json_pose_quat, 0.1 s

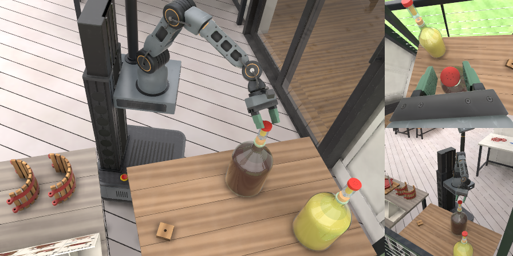R 521 -384 1123, 41 -70 -59, -86 -50 0, 56. Base. Camera 231 -1204 2057, 2 63 -78, 99 7 9
{"arm": {"position": [0.521, -0.384, 1.123], "rotation": [0.224, 0.773, -0.445, 0.394], "gripper": 0.056}, "base": [0.000, 0.000, 0.000]}

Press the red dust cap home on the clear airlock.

{"arm": {"position": [0.521, -0.384, 1.122], "gripper": 0.039}}
